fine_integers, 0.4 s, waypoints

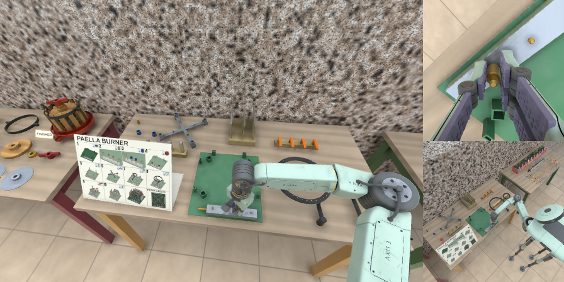R 583 222 55, 0 0 -100, 64 77 0, 15. Base. Camera 250 257 785, 69 12 -72, 14 -99 -3
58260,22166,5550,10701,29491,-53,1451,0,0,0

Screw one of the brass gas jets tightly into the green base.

58634,22420,5445,20612,23707,-34,48,26,26,1
